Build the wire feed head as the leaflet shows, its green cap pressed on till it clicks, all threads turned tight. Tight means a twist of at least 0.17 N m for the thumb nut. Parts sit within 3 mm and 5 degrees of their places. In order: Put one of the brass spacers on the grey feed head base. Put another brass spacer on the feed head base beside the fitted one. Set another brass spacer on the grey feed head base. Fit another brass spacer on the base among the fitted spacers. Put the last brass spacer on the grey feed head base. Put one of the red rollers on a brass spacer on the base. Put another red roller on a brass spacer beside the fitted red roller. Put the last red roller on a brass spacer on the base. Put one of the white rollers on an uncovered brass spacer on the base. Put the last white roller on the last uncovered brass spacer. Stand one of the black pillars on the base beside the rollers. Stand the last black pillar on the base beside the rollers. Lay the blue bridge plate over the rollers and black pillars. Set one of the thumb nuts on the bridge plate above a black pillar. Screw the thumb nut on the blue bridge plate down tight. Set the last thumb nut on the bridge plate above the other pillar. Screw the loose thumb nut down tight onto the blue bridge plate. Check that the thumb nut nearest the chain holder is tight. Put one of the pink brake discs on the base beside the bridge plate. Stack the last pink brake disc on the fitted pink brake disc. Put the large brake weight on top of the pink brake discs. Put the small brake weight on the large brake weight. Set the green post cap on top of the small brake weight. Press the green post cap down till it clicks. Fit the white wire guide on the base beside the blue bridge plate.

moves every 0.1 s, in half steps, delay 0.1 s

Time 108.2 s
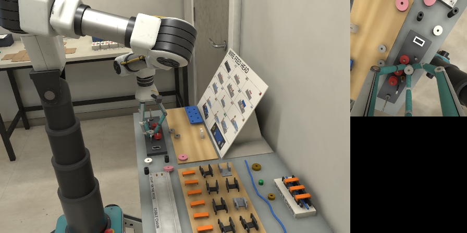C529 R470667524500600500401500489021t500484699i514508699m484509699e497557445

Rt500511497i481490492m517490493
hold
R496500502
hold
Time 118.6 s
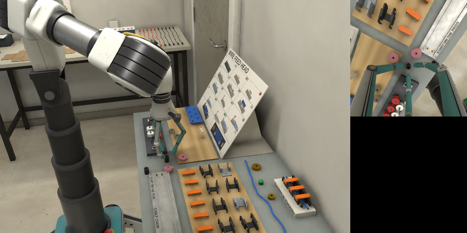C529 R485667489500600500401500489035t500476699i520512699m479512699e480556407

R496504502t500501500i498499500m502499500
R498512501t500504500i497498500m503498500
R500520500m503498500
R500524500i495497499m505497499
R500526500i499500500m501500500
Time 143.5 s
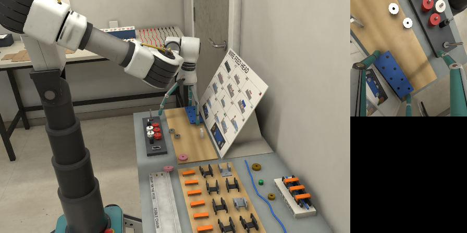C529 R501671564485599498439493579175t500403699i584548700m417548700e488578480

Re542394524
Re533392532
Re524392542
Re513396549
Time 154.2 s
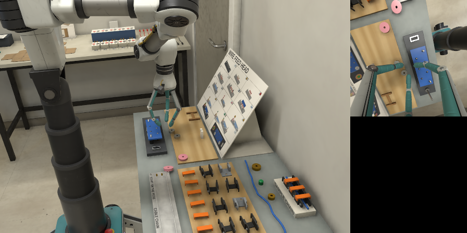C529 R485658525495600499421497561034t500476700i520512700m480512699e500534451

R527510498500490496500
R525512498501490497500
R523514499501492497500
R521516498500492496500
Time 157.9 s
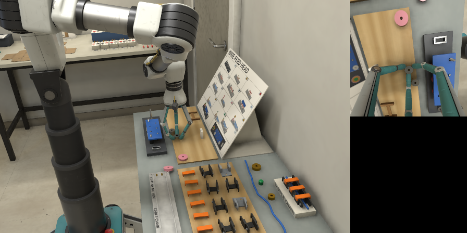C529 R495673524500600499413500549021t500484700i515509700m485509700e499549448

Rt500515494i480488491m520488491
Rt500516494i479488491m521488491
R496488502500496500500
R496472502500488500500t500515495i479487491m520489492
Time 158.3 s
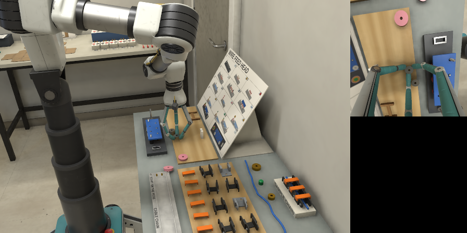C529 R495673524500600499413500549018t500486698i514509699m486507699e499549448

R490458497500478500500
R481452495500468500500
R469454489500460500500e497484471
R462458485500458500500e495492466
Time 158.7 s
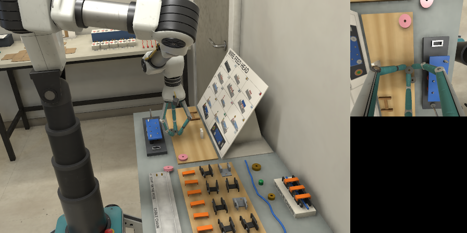C529 R494667523500600500408500539018t500486698i514509699m486507699e499544447

R455466484500456500500m521490492
R451472481500456500500
R447478483500456500500
R447480481500458500500
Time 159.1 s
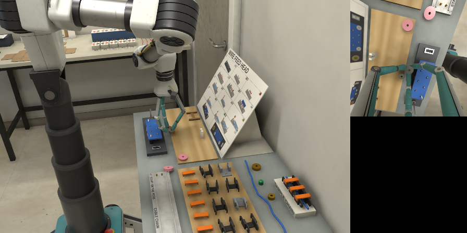C529 R485661520500600500400500510018t500486698i514508699m487508699e499541442

R445482482500458500500e494504474
R446484479500458500500e491514473
R447490481500458500500e490522471
R452498483500462500500e489532472
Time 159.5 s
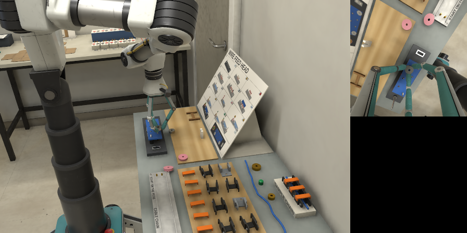C529 R476658516501600501401501484018t500486698i514508699m487508699e498543438

R465504488498472501500e490534476
R478508494e493524483
R491506499t500513496
R496506502
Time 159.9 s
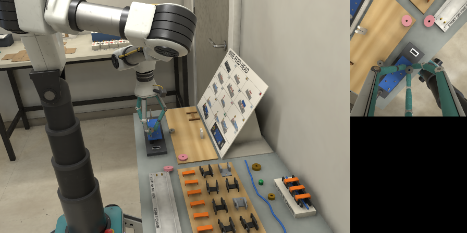C529 R471658514500600500405500469018t500486698i514508699m487508699e496547436

R499504503500500500500
hold
R498500501
hold
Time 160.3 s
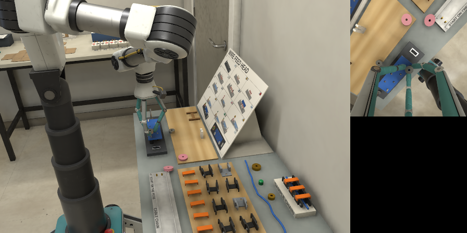C529 R471660514500600500405500468018t500486699i515508699m487508699e496548436

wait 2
R499498503498500501500
R500498506494500502500
R500500506493500503500
R500502506
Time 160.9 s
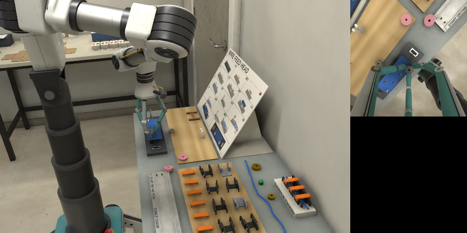C529 R471660514499600498405498468018t500486699i515508699m487508699e497547438

R499506503i478489491m521491492
R498506501
R498508501
R498508501
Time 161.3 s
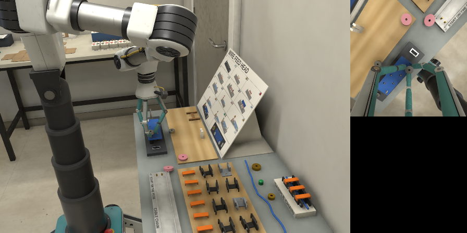C529 R471661514498600497405497468018t500486698i514508699m487508699e497548439

R499508503
R498508501
hold
R498502501
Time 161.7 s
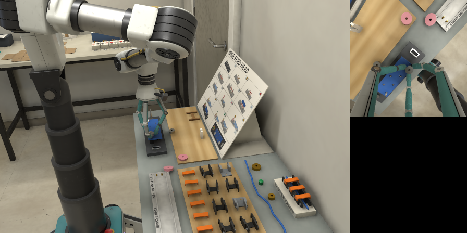C529 R471663514498600497405497468018t500486698i514508699m487508699e497549439

R498500501
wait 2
R498500501500498500500t500506498i489494496m511495496
Rt500501500i500500501m500500501
R498500501500496500500t500499500i501500500m499500500
R498500501500494500500t500498500i501501500m499501500
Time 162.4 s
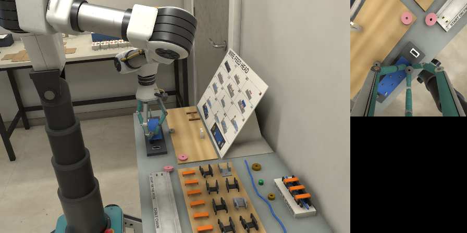C529 R471663514498600497405497468019t500485699i515509700m486509699e497549439

R496498500502490499500t500498499i501501499m499501499
R495494498506480498500t500497500i502501500m498501500e490514470
R495492498506446498500i503501500m498502500e491510473
R495494498504410498500t500498501i502501500e493510477
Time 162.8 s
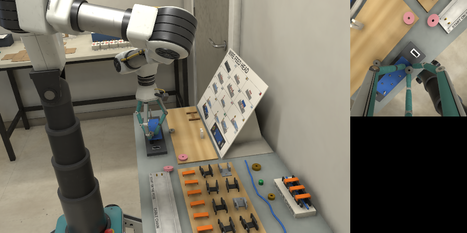C529 R471663514499600499409498459025t500482698i517510699m483510699e496550436

R498496501502384499500t500498501m498501500e499496492
R499498503500376500500t500498501e499498498
R499498503500374500500t500498500
R497498503500372500500
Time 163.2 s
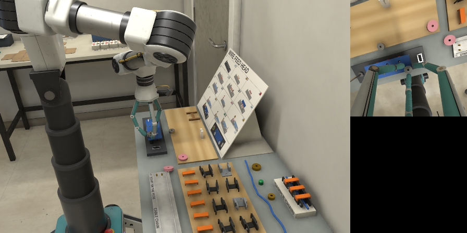C529 R471662514500600500446499416029t500480699i519511699m482511699e496550436

R497498503500372500500t500499500
R499498503500378500500
R498498501500416500500
R498498501500456500500
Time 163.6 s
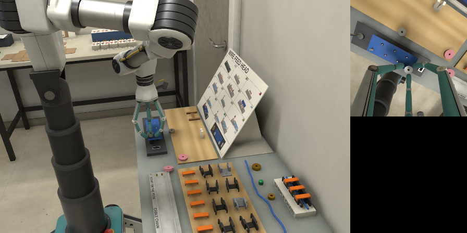C529 R471662514500600500520500402031t500478699i519511699m481511699e498542442

hold
hold
R498498501
R498498501500502500500t500503500i498498500m502498500
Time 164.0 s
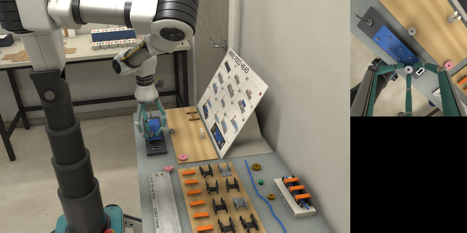C529 R471662514500600500539500408031t500478700i519511699m481511699e499540443

R498498501500506500500t500505500i496497500m504497500
R498498501500518500500t500505500
R496498502500556500500t500505500i496498500m504498500
R498498501500594500500t500500499i496498500m504498500
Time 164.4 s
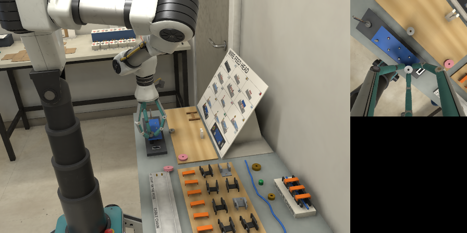C529 R471662514500600500532500405022t500482700i515508699m484509699e499540443

R498500501500622500500i499500500m504498500
R500500500500632500500t500505499i495499499m503497499
R498500501499634498500t500510498i489496496m509494496
R499498503499634498500t500513496i486492494m513491494
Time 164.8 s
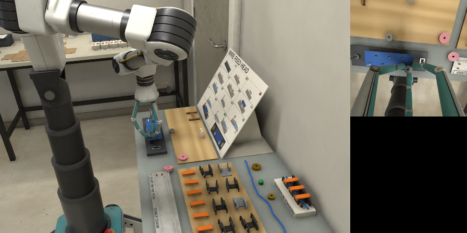C529 R471662514499600500462500407020t500483699i514508700m487509700e496549436

R499498503499634498500t500510497i490493496m510492495
R498498501500634500500
R498498501500634500500i491492496m509491496
R498498501500634500500
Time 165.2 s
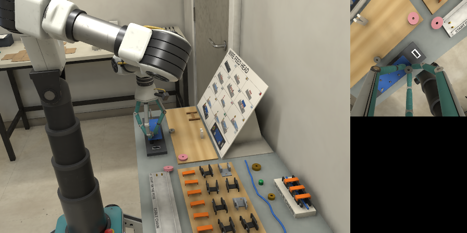C529 R471662514500600500407500464019t500484699i513508699m488510699e492559431

R498498501500634500500
R498498501500634500500
R498498501500634500500
R498498501498634501500
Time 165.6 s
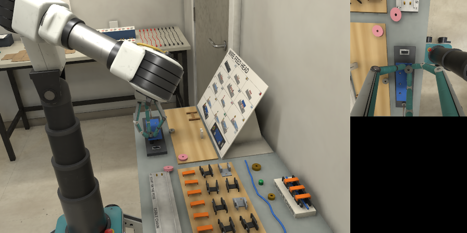C529 R471662514499600501410499544019t500484699i514508699m488510699e487569426

R498498501498634501500
R498498501500634500500m509490496e466546486
R498498501499636498500
R498498501499636498500
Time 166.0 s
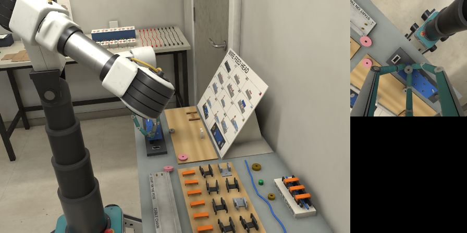C529 R471662514499600500471499596019t500484699i514508699m488510699e481579424

R498498501500634500500t500510497i490492496
R498498501500634500500e461546490
R498498501500634500500
R498498501499634498500
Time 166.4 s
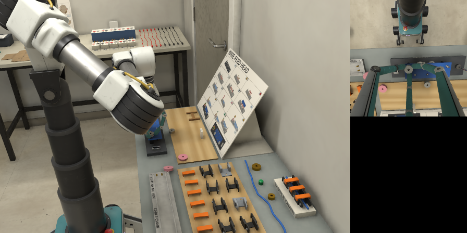C529 R471662514500600501550500587019t500484699i514508699m488510699e475588423

R496498502499634498500
R496498502500634500500e452548500
R496498502500634500500i490493496m507490497
R496498502500634500500i489493496m508490496
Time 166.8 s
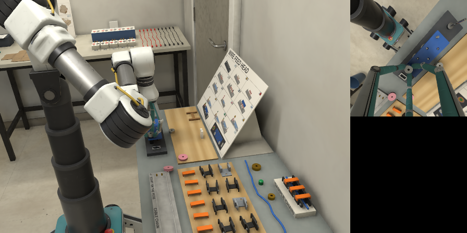C529 R471662514500600500597500523019t500484699i514507699m488510699e467597423

R496498502499636498500i490493497m507490497e446552511
R498498501499628498500t500511497i489492496m509489496
R498498501499590498500t500512496i487491495m511488495
Rt500511496i489492495m509490496
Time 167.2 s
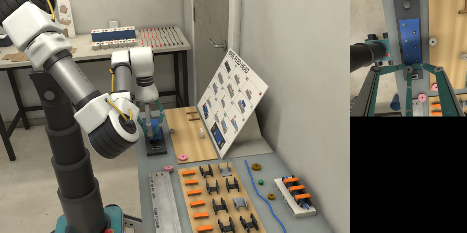C529 R471662514500600500584500446019t500484699i514508700m488509699e458606425

Rt500510497i490493496m507491497
R499498503500502500500
Rt500511497
hold
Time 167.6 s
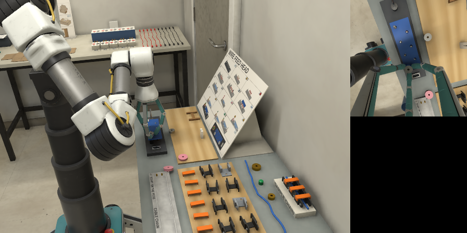C529 R471662514500600500578500437019t500484699i514507699m488509699e455608426

R496498502t500508498i493495498m505493498
R496498502500496500500t500503499i498498499m502498499
R496498502500492500500t500499500i501500500m499500500
R496498502500486500500t500499500i501500500m499501500
R499498503500474500500t500498500i501500500m498501500
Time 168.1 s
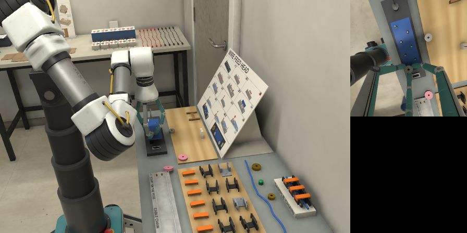C529 R471662514500600500579500439021t500483699i515508700m487510700e455608426

R499498503500440500500t500497500i502501500m498501500
R499498503500406500500t500496500i503501500m497501500e545456484
R498498501500382500500t500498500
R498498501500374500500i502501500m497500500
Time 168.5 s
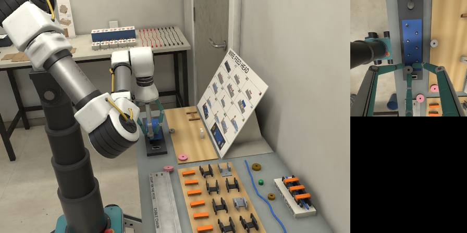C529 R471662514500600500594500466027t500479699i517509700m485511700e459604425

R496498502500370500500
R496498502500370500500e547446489
R496498502500370500500t500499500m499500500
R499498503500370500500
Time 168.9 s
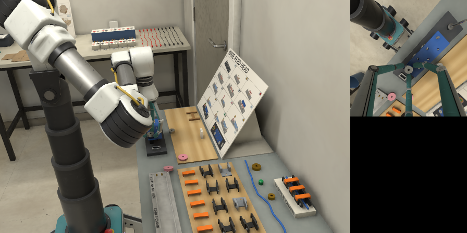C529 R471662514500600500590500543030t500479699i519510700m482511700e468595423

R499498503500370500500
R499498503500370500500e540446499
R498498501498370501500
R498498501498370501500
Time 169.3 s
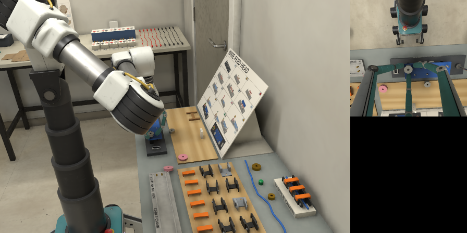C529 R471662514500600501533499594031t500478699i519510700m481511700e476587423

R499498503500370500500
R497498503500370500500
R497496503500370500500e533444508
R498496501500370500500
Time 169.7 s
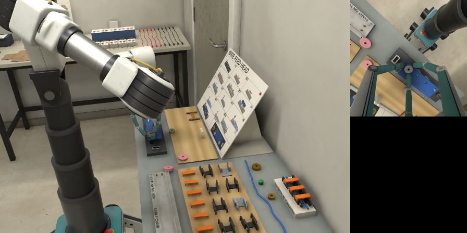C529 R471662514500600500456500590031t500478699i519510700m481511700e482578425

R498498501500370500500
R498498501498370501500
R497498503498370501500
R499498503500370500500
